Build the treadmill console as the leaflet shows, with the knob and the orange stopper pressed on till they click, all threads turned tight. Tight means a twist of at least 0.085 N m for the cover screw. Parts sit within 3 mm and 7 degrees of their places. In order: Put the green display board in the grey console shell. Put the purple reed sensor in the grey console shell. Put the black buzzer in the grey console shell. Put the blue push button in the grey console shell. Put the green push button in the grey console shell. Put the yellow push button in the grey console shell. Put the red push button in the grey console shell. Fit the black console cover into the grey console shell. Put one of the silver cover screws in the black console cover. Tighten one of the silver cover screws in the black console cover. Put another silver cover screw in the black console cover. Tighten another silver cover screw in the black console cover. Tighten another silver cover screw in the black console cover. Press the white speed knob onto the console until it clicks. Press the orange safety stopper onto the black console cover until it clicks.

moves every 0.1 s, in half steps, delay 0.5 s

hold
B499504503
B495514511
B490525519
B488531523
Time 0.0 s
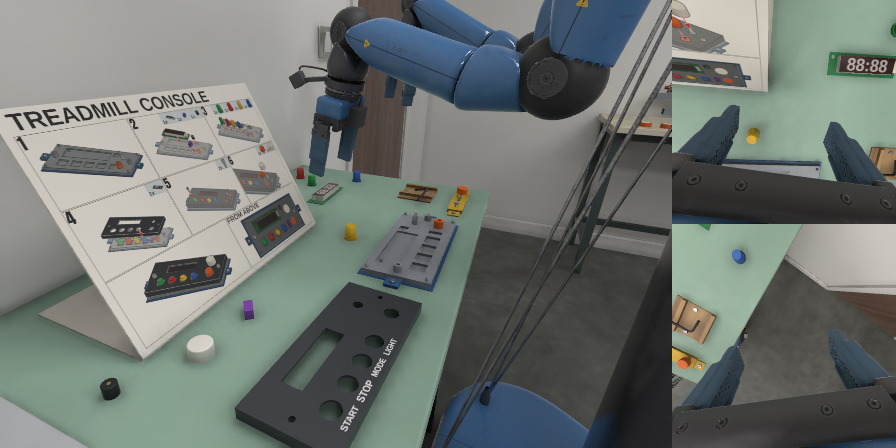C525 R540534526489599505467491594094e604503474 L497553431485598513550496587094e564508371

B489530523
B492522517
B496510508
hold
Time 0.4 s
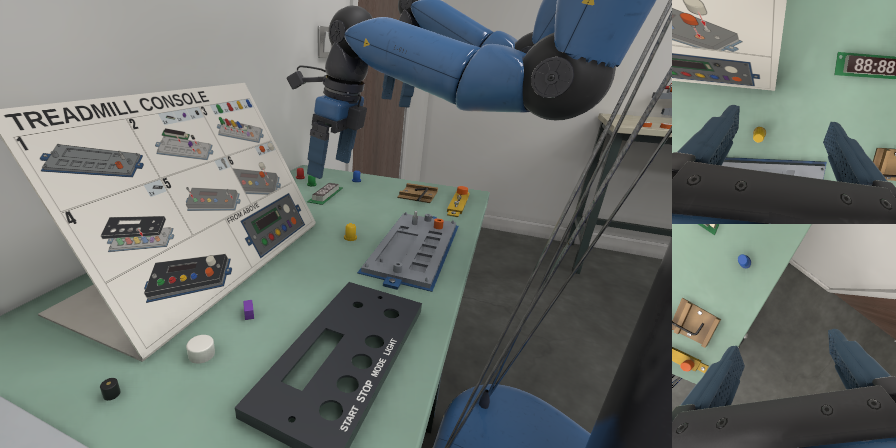C525 R536535519489599504465492593094e601503468 L495553424485598512547497588094e564508363

hold
hold
hold
hold
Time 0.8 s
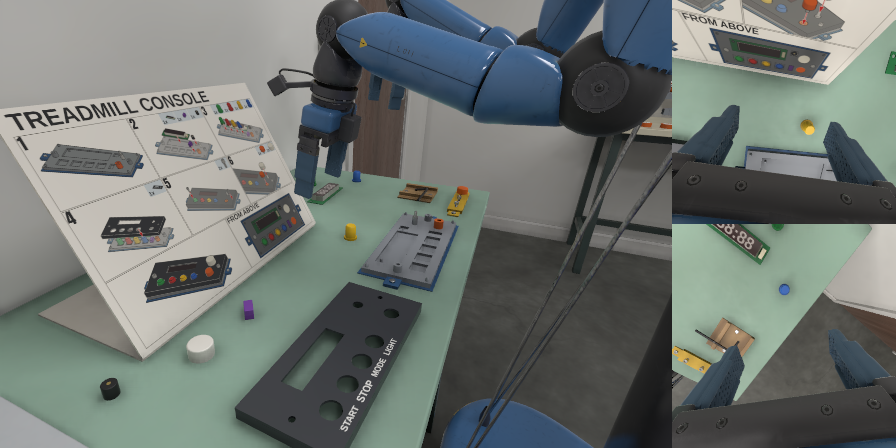C525 R527532499489599506460490591094e596503456 L492553402485598513542494590094e565508350

hold
hold
hold
hold
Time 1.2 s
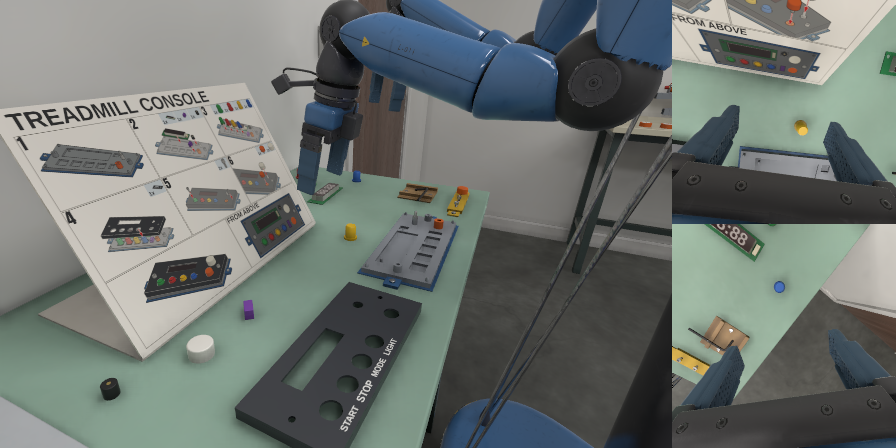C525 R529535505488599503460492591094e596503458 L493553408484598511543497590094e565508351

B500500500
R500510500e500510500 L500510500e500510500
R498524494e500526500 L499526496e500528500
R500538493e500540500 L500540493e500540500
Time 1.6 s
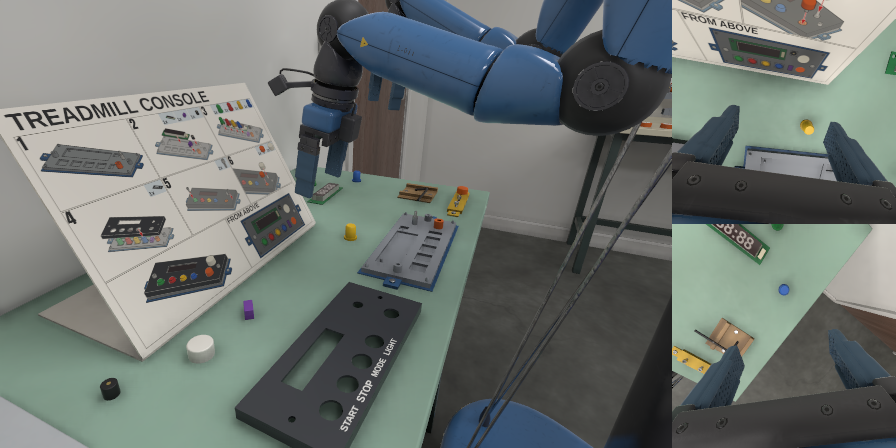C525 R528533502489599505460491591094e596503457 L493553405485598512543495590094e565508350

R499546498e502544499 L499546498e502542499
R500546503e502542499 L500546503e500542500
R501538504e500540500 L501538504e500540500
R501522502e498530501 L501522502e500532500
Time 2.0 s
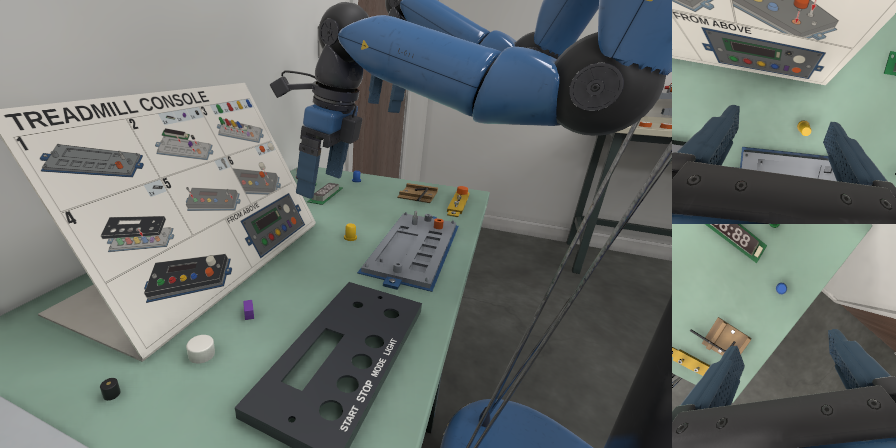C525 R528537503489599504460492591094e596506457 L493556406484598512543496590094e565510350

hold
hold
hold
hold
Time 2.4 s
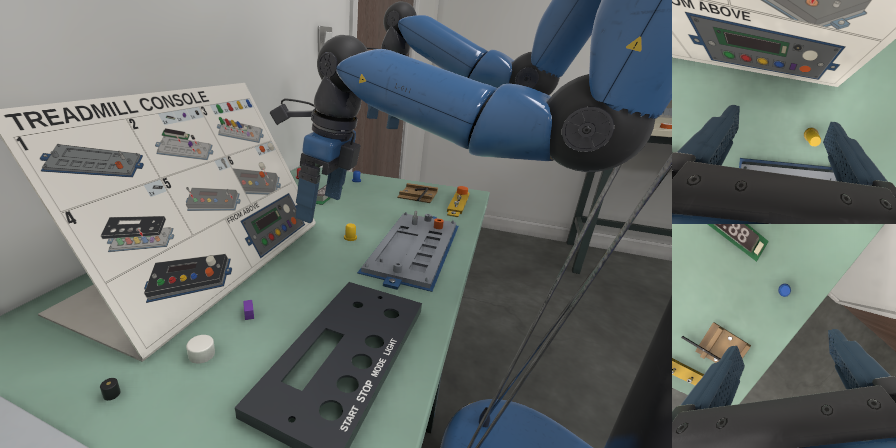C525 R528546503489599504460492591094e596515457 L493566405484598512543496590094e565519350

hold
R485510489496490501460 L492500481498492501460
R466520470490478503460 L481500459498484504460
R448530454483464504460 L469500436496476508460
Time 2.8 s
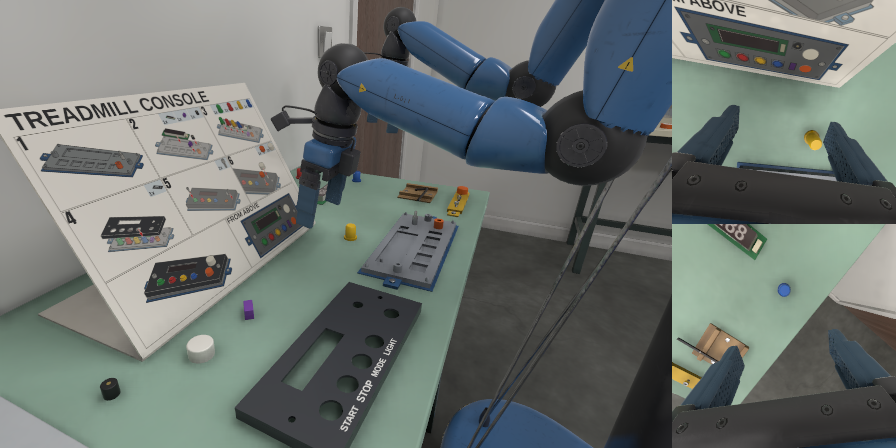C525 R528547502488599504460491591094e596517457 L493567405484598512543496590094e565521350

R434538441479456505500 L462500419495470511500
R426542437479454508500 L458500412496466512460
R426544437479454512465 L458500410496466512465
R427542439477454516500 L458498412498466514500
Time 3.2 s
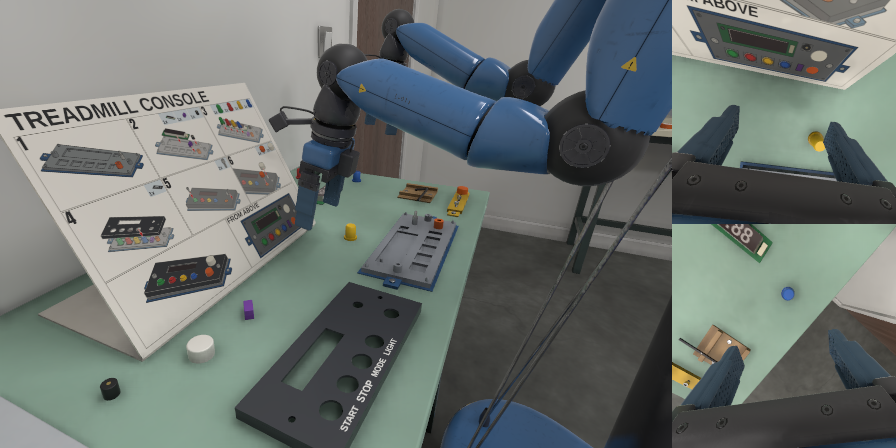C525 R523550498487599497450496586094e595516457 L490567399482598509535498594094e565521349

R430542439478454518500 L460500413500466514500
R437550446481460518500 L459500411500468514500
R449556455484468516500 L459502414499468516500
R469552473493482510500 L466516428499474513500
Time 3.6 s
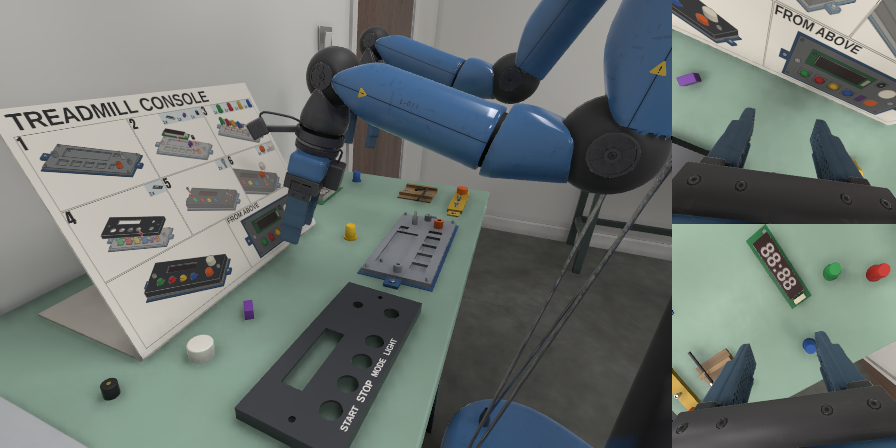C525 R509559486486597479426503567054e586512459 L482567382473596502514501599054e568522345

R489544491498494504500 L473530445500480510500
R500526500 L485538469500488507500
L497538490
L502524499
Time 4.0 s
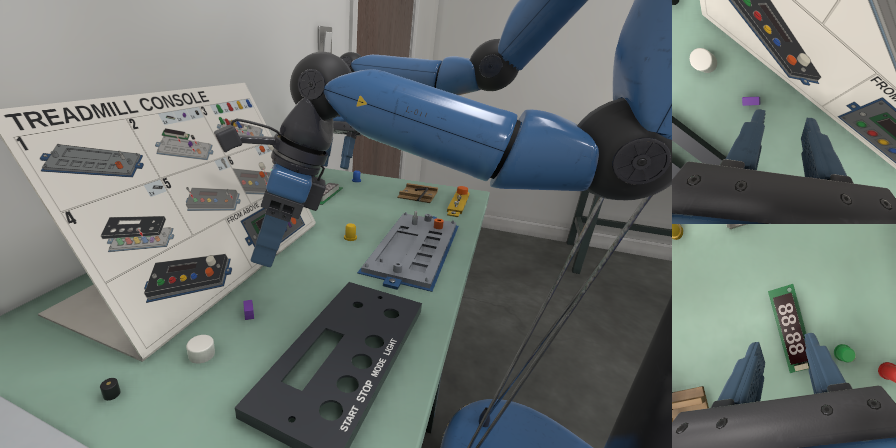C525 R494571474484590460408501539046e576506462 L471567361462592494486501599042e570522342

hold
R500500500 L500500500
hold
R500502500 L500502500
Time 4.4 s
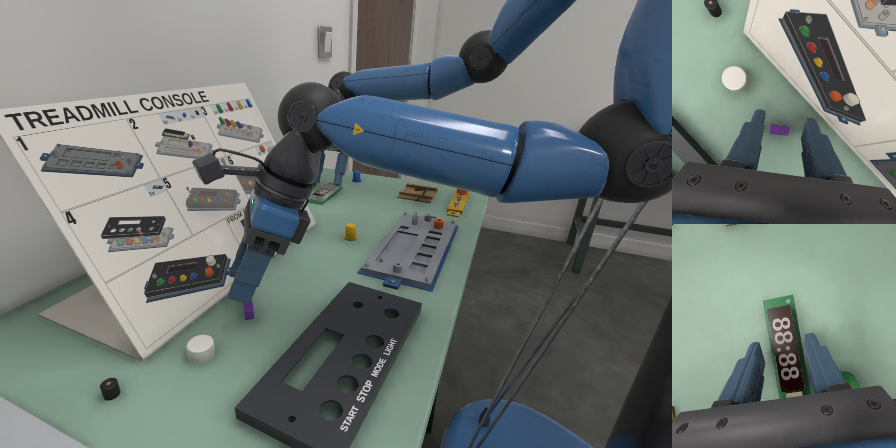C525 R494576473483590459408500538046e573504463 L469575355459591491479500598042e570523341

R501514502 L502514499500494500500
R502526503 L503528500500490500500
R500530503 L503530500
R500528503 L503526500500498500500
L502516499
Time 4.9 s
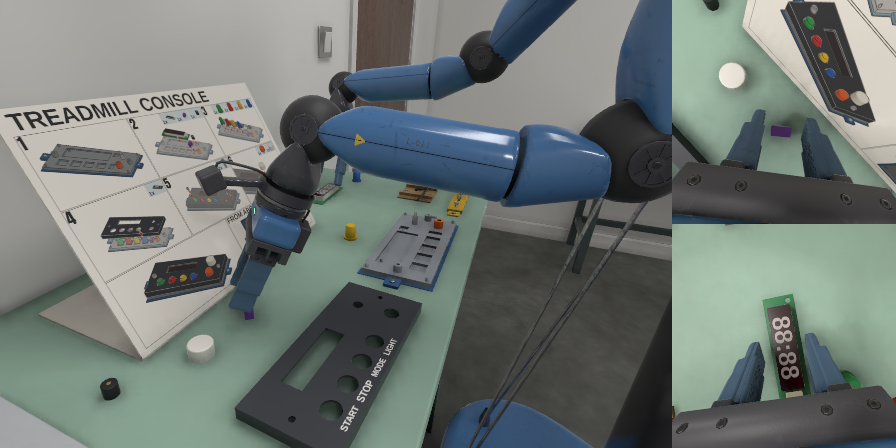C525 R494576473483590459408500538046e573504463 L469576355459591491479500598042e570523341

R501508502
R500510500500498500500
R500508500500498500477 L500508500500498497477
hold
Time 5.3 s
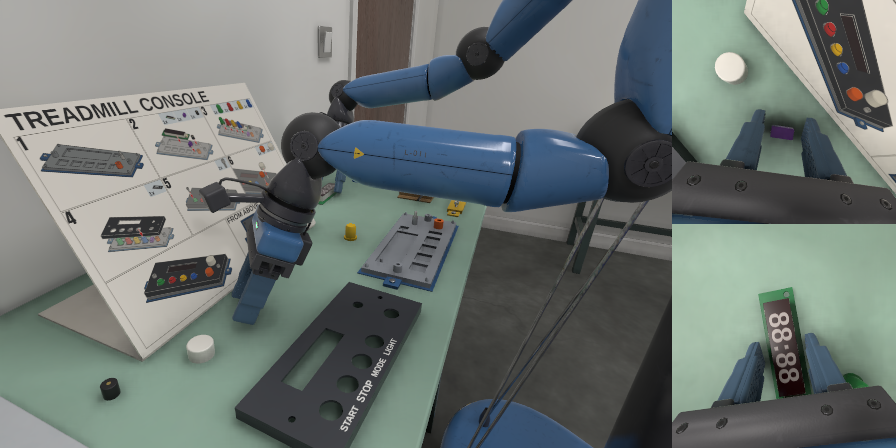C525 R494581474483590459408500538045e571502464 L469582355459591489474500597042e570522342

hold
hold
R500508500
L498508501500500500492
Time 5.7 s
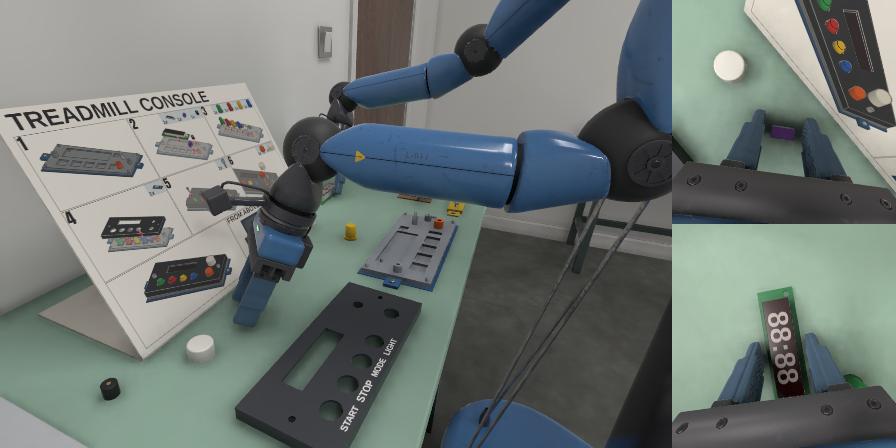C525 R494581474483590459407500538046e570501464 L469582355459591489473500596042e570522342

hold
hold
hold
hold
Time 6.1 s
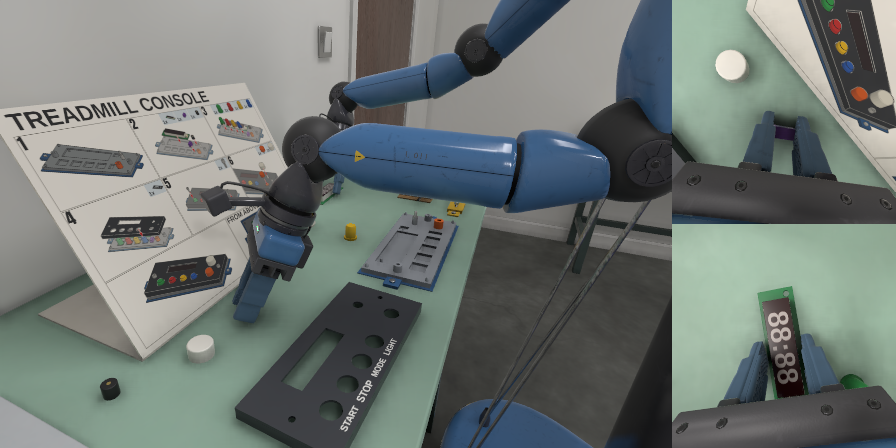C525 R494581474483590459407500538039e570501464 L469582355459591489473500596023e570522342

R500508500500500500510 L498508501500500500519
R500508500500500500507
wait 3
L501508494
R503502498 L501500494
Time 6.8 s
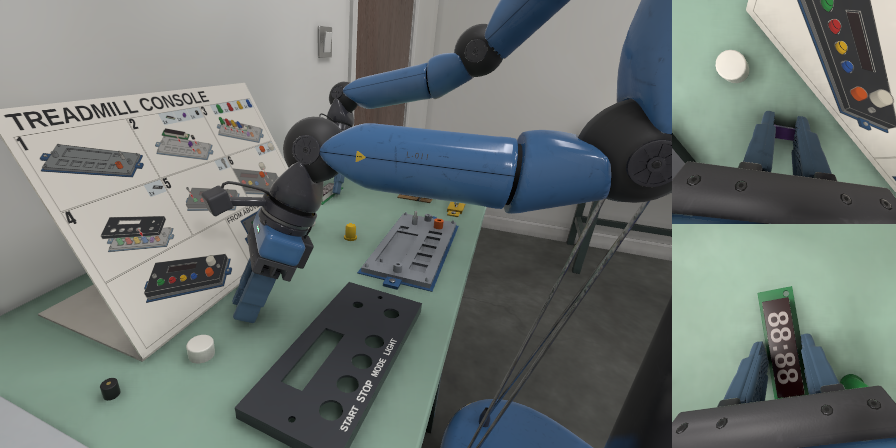C525 R494581474483590459407500538039e570501464 L469581355459590489473500596025e570522342

R503488498 L501486494
R502474499 L499472498
R500466500 L501468502
R503474500 L503476500
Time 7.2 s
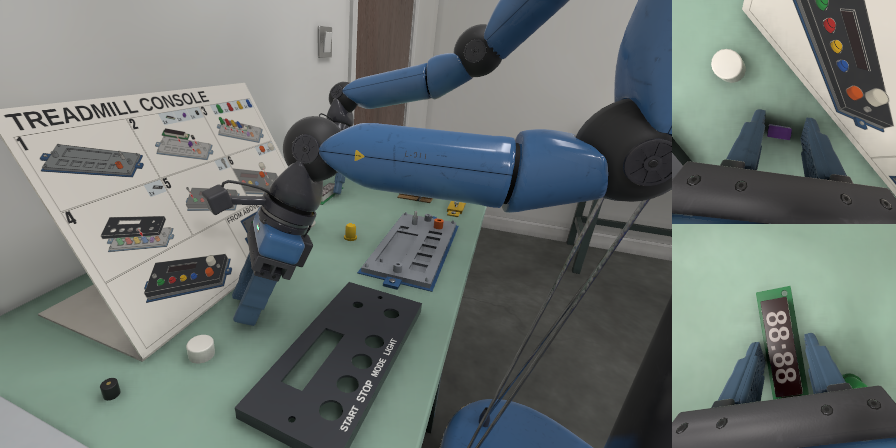C525 R494581474483589459407500538045e570501465 L469581356459590489473500596041e570522342

hold
L500498500
hold
R497500500
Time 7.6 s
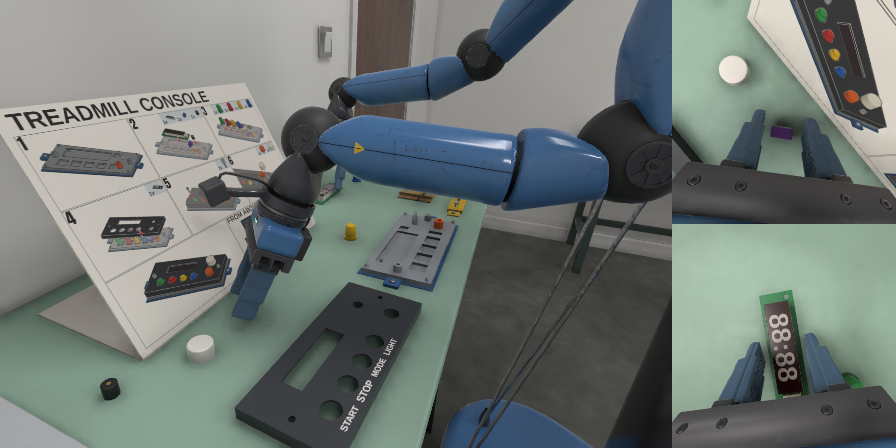C525 R494577474483590459407500538046e573504463 L469577355459591489473500596042e570523341

hold
R500500497 L500502500
R497506490 L500514500
R493512483 L499528498
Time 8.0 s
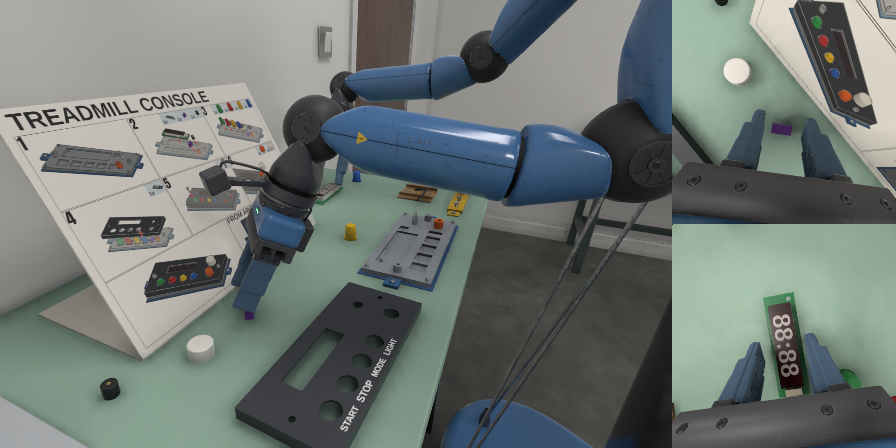C525 R494576474483590459407500538046e573504463 L469576355459591489473500596042e571523341

R494522487 L499532498
R498532494 L500528500
R499522498 L500516500
hold
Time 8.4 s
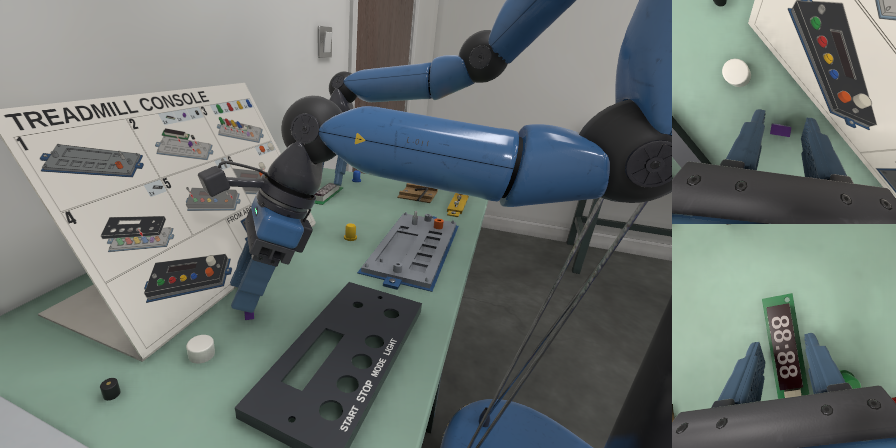C525 R493577472483590459407500538046e573504463 L469578355459591489473500596042e570523342

L502508499500500497500
R498502501500500500477 L502508499500500497476
hold
R500500500
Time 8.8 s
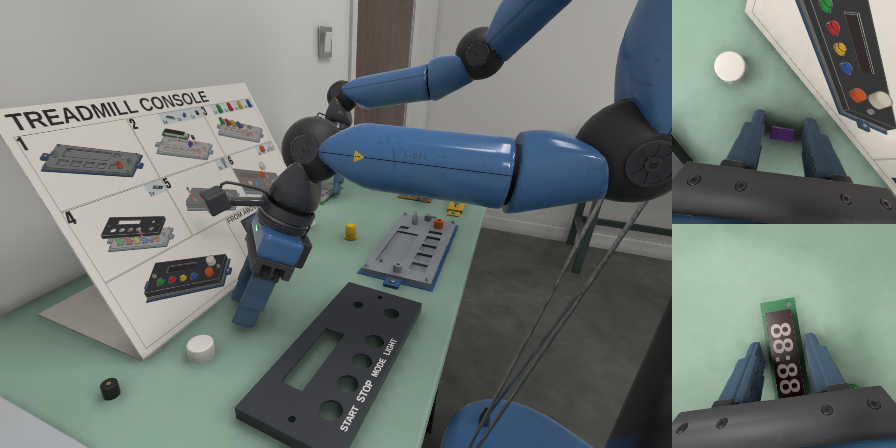C525 R493581471483590459407500538046e571502463 L469581355459590489473500596042e570522342

hold
hold
L500508500
hold
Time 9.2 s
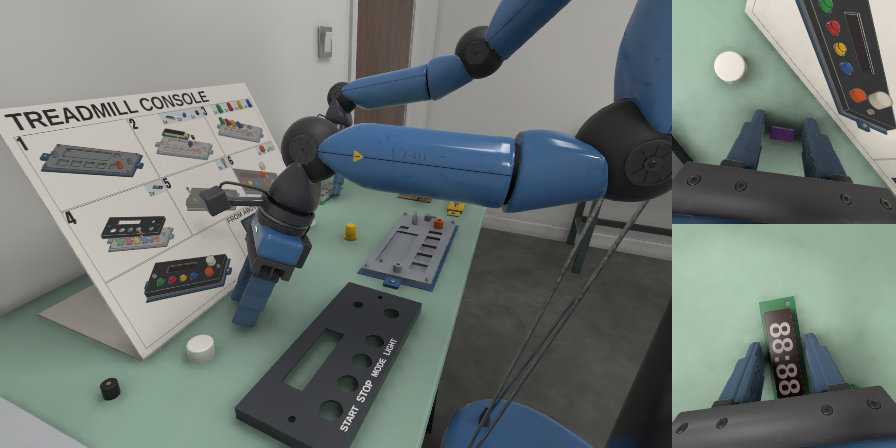C525 R493581471483590459407500538046e571502463 L469582355459591489473500596042e570522342

R497500500
L500508500500500500492
hold
hold
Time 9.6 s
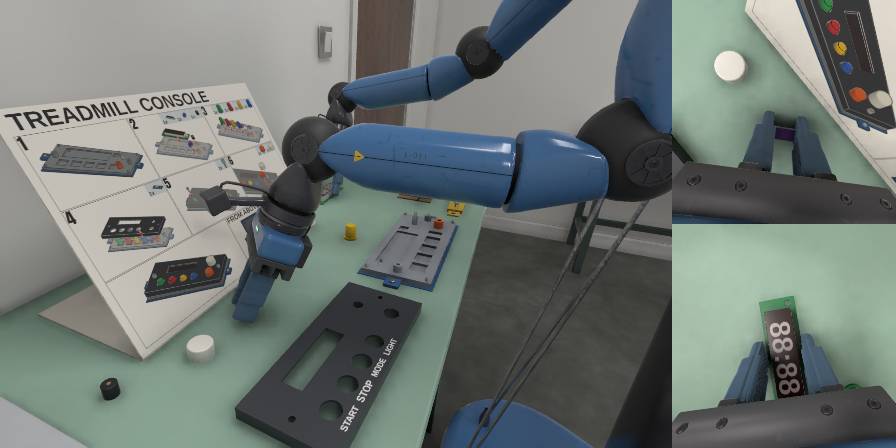C525 R493581471483590459407500538039e571502463 L469582355459591489473500596023e570522342

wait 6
R497500500
hold
hold
hold
R497500500502500499510 L500508500500500497519
R497500500502500499507
hold
hold
hold
L500508503500500500500
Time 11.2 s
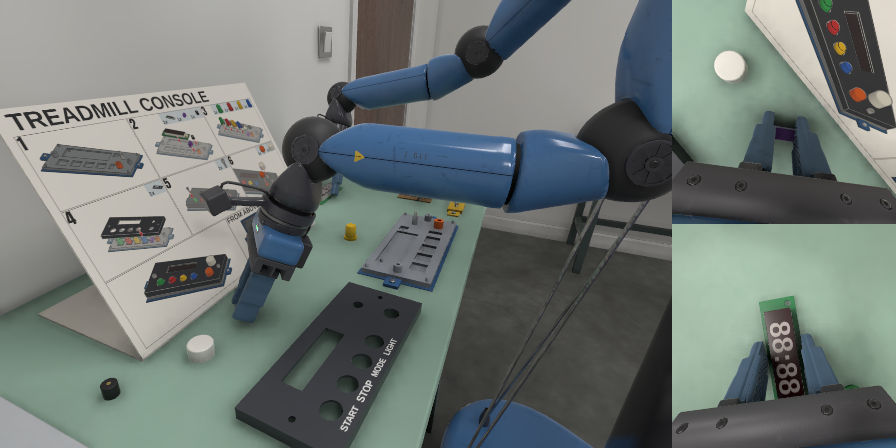C525 R493581471483590459407500538039e570502463 L469582355459591489473500596023e570522342

hold
hold
R498496501 L500500503
R498484501 L500486503
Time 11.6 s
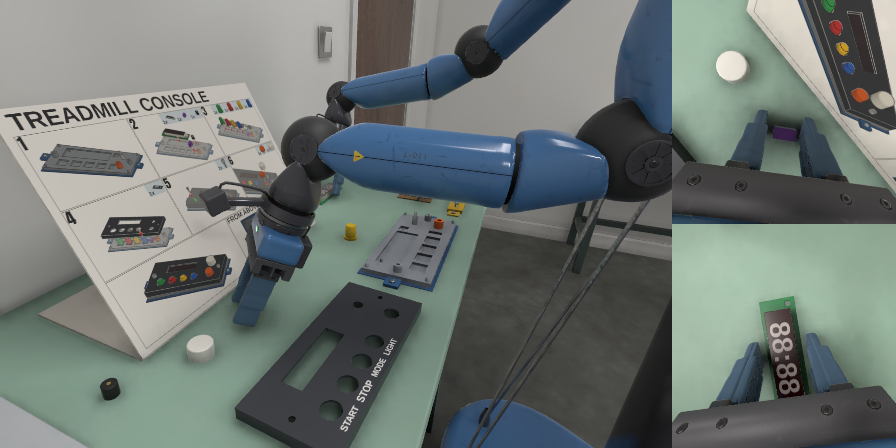C525 R493581471483590460407500538046e570502463 L469582355460591489473500596042e570522342

R500474500 L498474501
R503472500 L500468500
R503480500 L502476499
R502492499 L502488499
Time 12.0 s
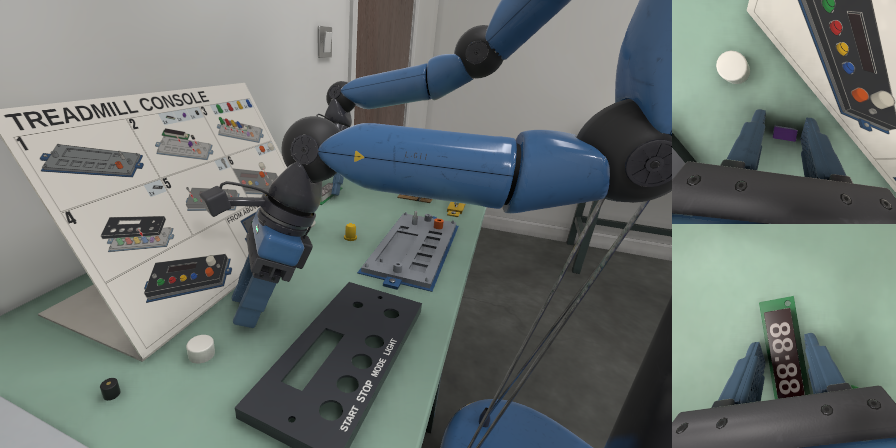C525 R492580471483590460407500538046e570502463 L469581355460591489473500596042e570523342

hold
hold
hold
R500512500 L501516502
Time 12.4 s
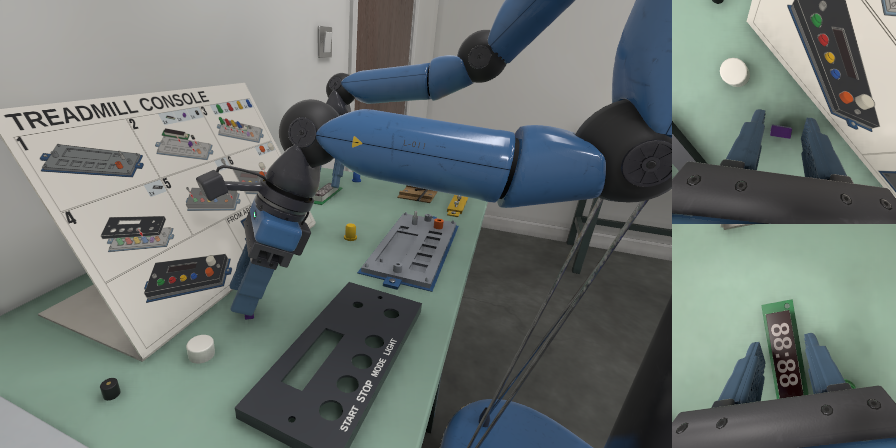C525 R493576471484590460407500538046e572504462 L469576355460591489473500596042e570522342

R500524497 L501530502
R500526497 L501532502
R500520500 L500526500
R500512500 L502516499
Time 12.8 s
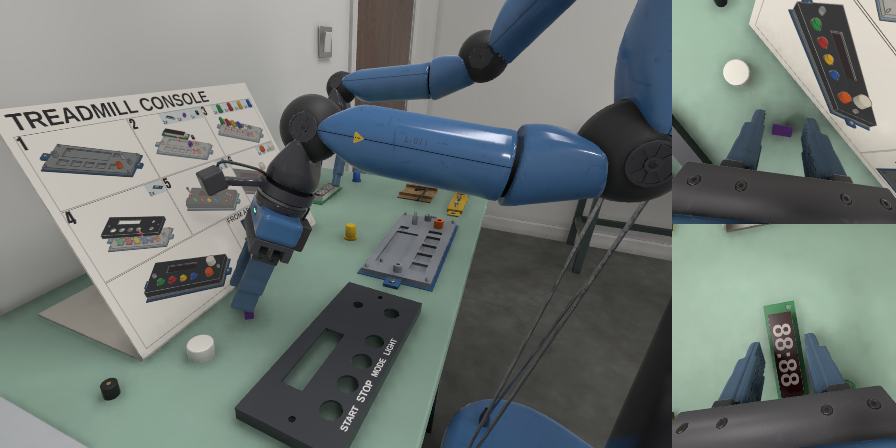C525 R492576471484590459407500538046e572504462 L469576355460591489473500596042e570522342

hold
hold
R497500500500500500478 L502510499502500499476
hold
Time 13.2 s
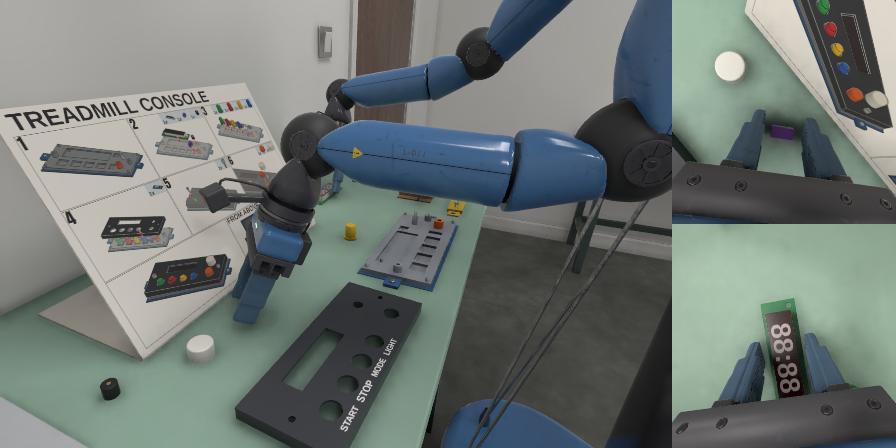C525 R493581471484590459407500538046e571502462 L469582356460591489473500596042e570522342

hold
L500510500
hold
hold
R500504500500500500493 L498510501500500500492
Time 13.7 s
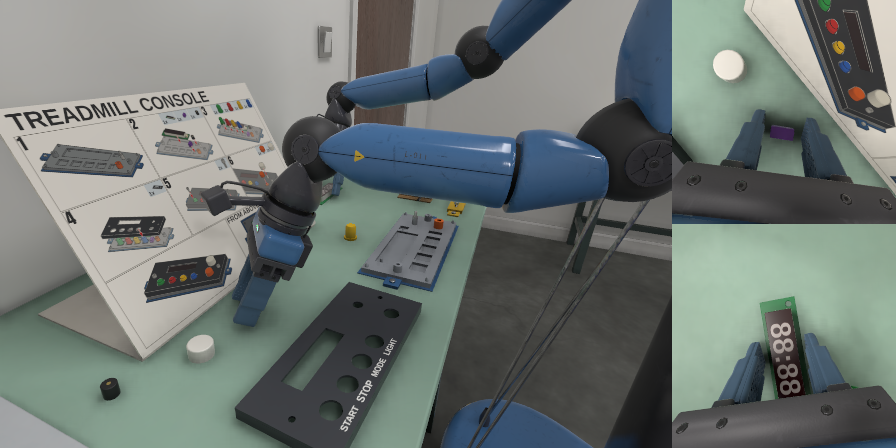C525 R493581471483590459407500538046e570502463 L469582355459591489473500596038e570522342

hold
hold
R498504501499500498500
hold
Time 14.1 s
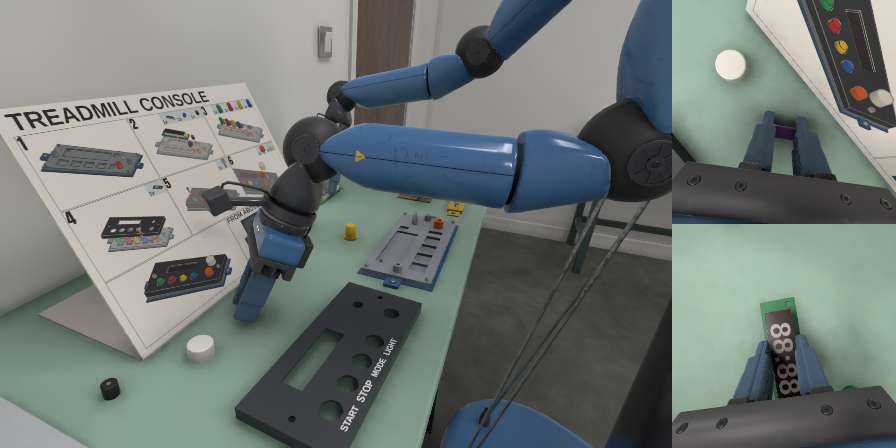C525 R493581471483590460407499538027e570502463 L469582355459591489473500596023e570522342

hold
hold
R499504498500500500510 L498510501500500497510
R499504498500500500508 L498510501500500497508
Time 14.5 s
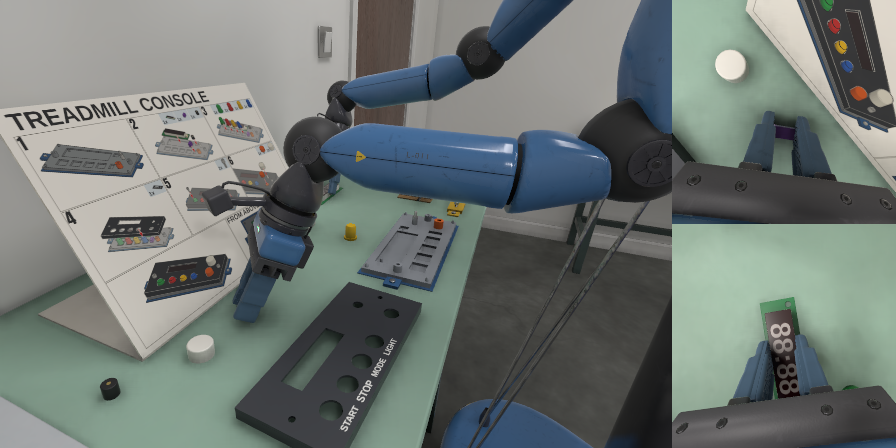C525 R493581471483590459407500538027e570502463 L469581355459590489473500596023e570522342

hold
hold
hold
hold
R497500502 L497504502
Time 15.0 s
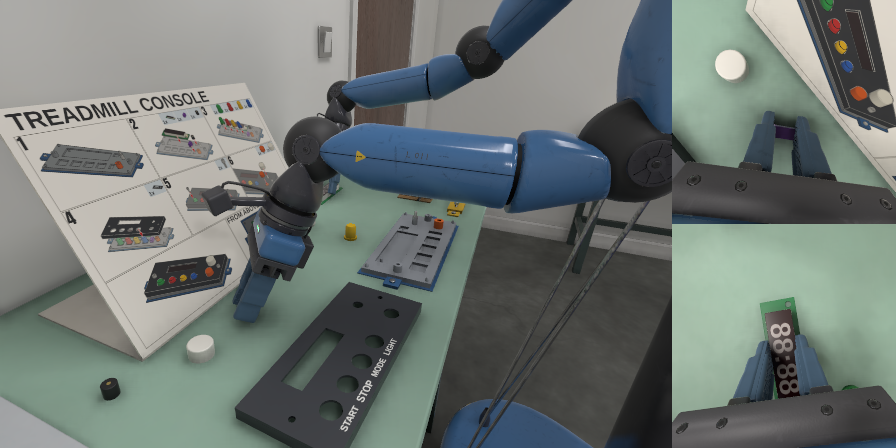C525 R493581471483590460407499538027e571502462 L469582355460591489473500596028e570522342

R498494504499502498500 L497494502500502500500
R499492506500502500488 L496488501500502500486
hold
L500496500500500500492
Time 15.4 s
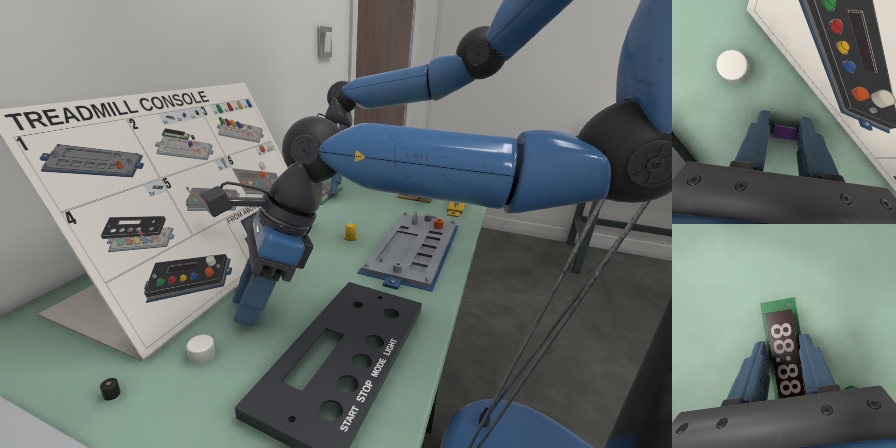C525 R493581471483590460407499538035e571502462 L469582355460591489473500596032e570522342

L502498499
R499498498500500500494
R499500498
hold
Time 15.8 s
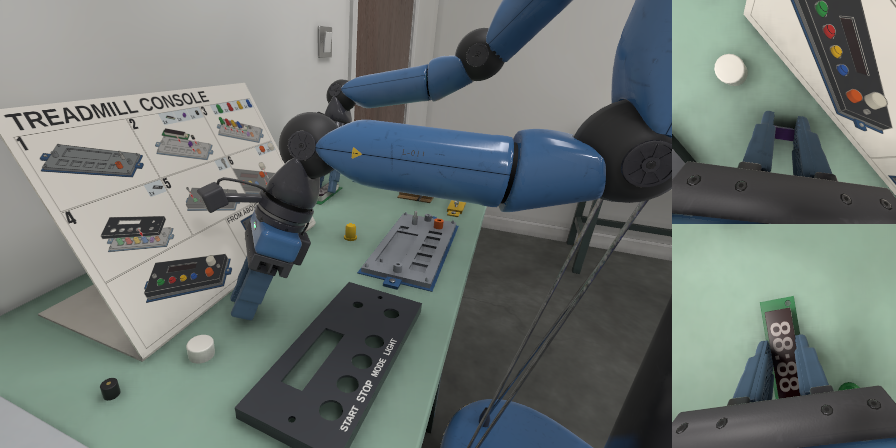C525 R492580472483590460408500538027e572503462 L468580355460591489474500597023e570523342

hold
hold
hold
hold
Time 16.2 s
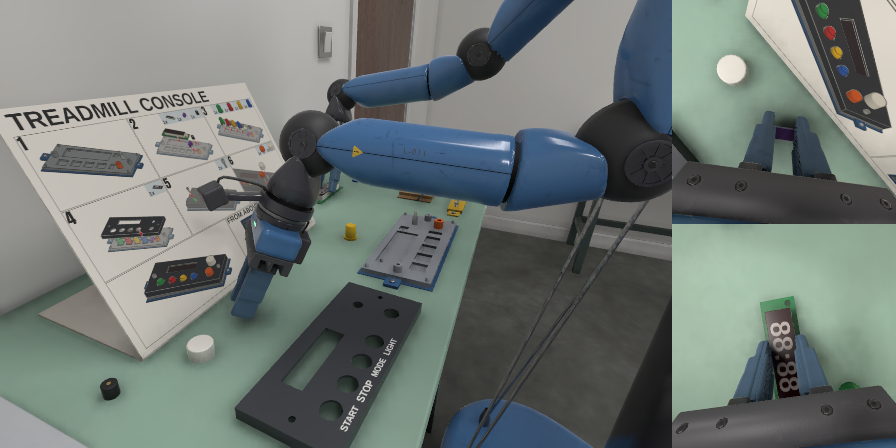C525 R492580471483590460408500538027e571503462 L469580355460591489474500597023e570522342

R503498500
hold
hold
hold
L501476502
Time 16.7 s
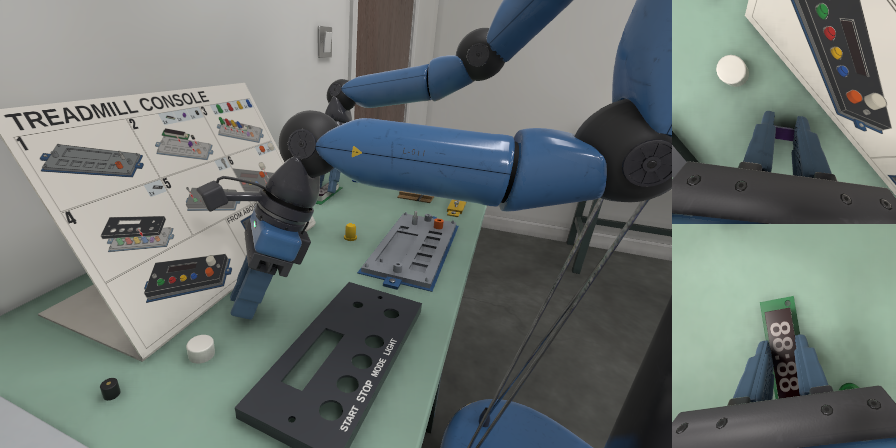C525 R492580471483590460408500538027e571503462 L469580355460591489474500597023e570522342

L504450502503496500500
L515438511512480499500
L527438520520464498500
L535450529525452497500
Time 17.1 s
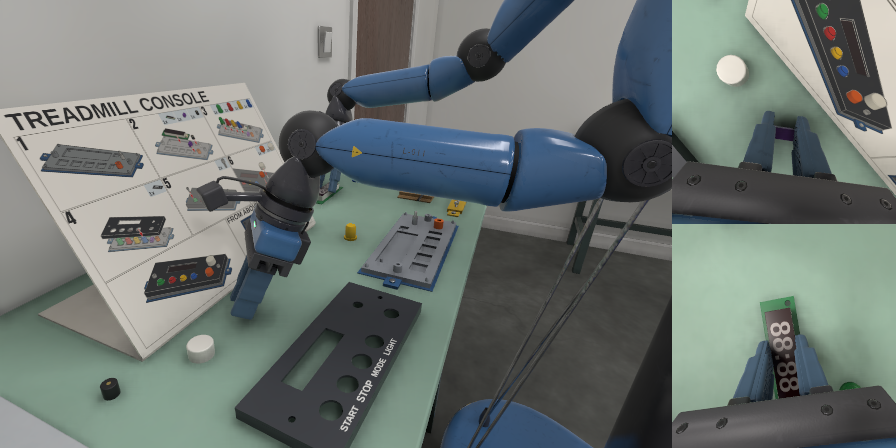C525 R493580471483590460408500538027e572503462 L469580355460591489474500597023e570522342

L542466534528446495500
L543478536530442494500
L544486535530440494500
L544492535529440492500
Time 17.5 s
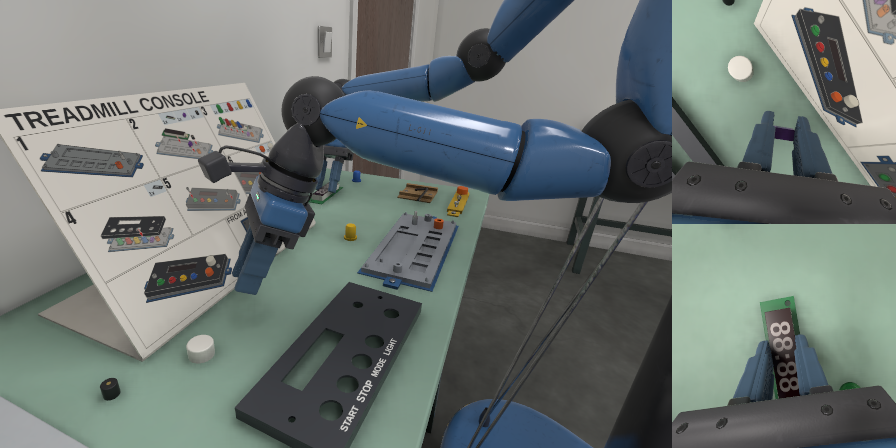C525 R493580471483590460408500538027e572503462 L473566358462592492456490589024e571523341

L544492535527440490500
L544494535527440490500
L544498535525440490500
L544500535524440488500
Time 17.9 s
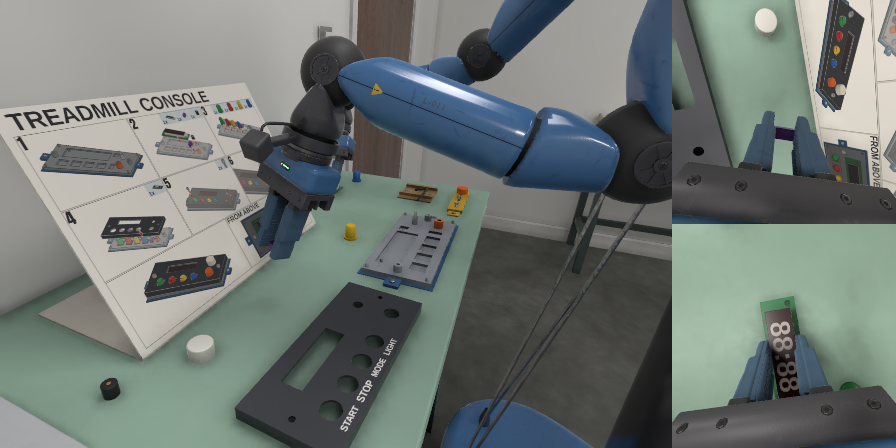C525 R493580471483590460408500538027e572503462 L483562366469595497422476558023e574523341

L544500535522438487500
L543500533522438487500
L544500535521438485500
L544500535520438483500
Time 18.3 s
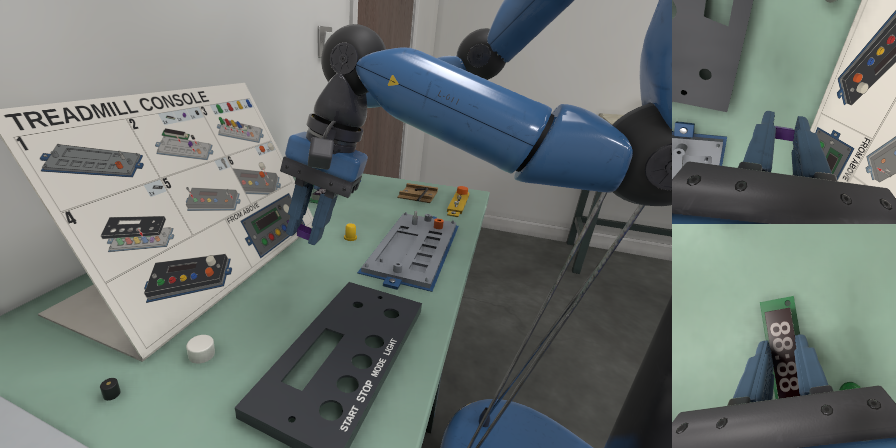C525 R493580471483590460408500538027e572503462 L491561373475597502405475519023e577523340

L542500534518438484500
L543500536517438483500
L544498535516438481500
L544498535515438480500
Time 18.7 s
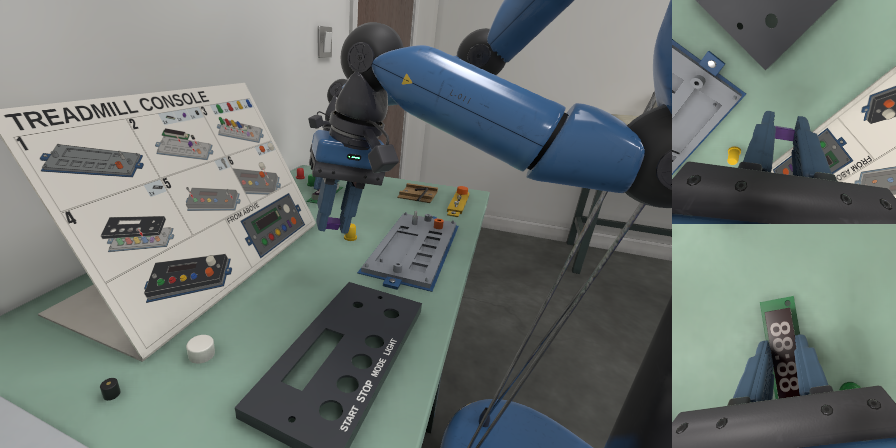C525 R493580471483590460408500538027e572503462 L502561382484598509408488464023e579523339

L544500535515438480500
L544500535512438479500
L544500535511438477500
L544500535511438477500
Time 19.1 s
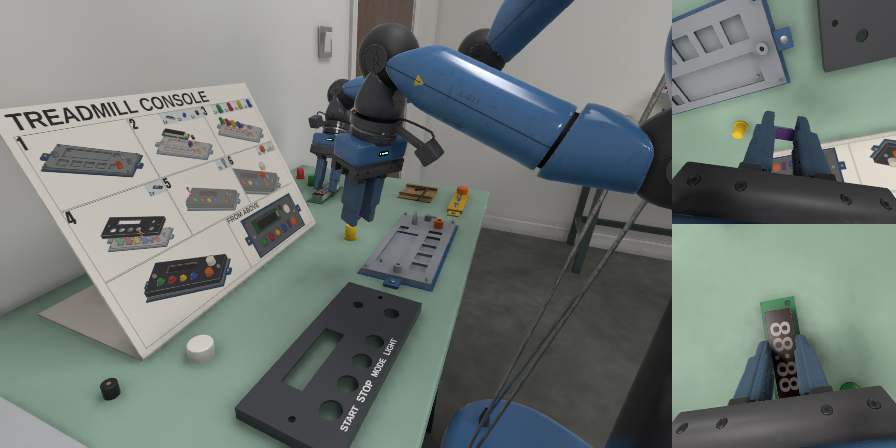C525 R493580471483590460408500538027e572503462 L512561389491598515434505425023e581523338

L544500535510438476500
L544498535509440474500
L542498534506440474500
L544500535506438474500
